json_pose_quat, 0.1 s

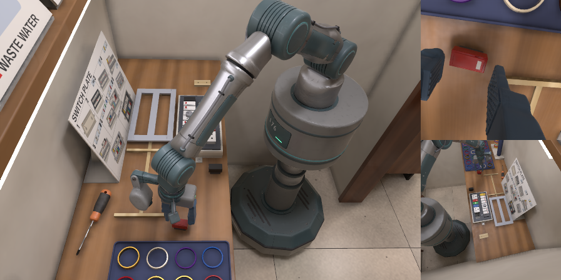R 669 208 913, 7 -5 -100, 84 -54 9, 52. Base. Camera 766 616 1731, -30 -57 -76, -91 42 4
{"arm": {"position": [0.669, 0.208, 0.913], "rotation": [0.041, 0.877, 0.478, 0.020], "gripper": 0.052}, "base": [0.000, 0.000, 0.000]}

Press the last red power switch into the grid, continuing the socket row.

{"arm": {"position": [0.667, 0.208, 0.907]}}
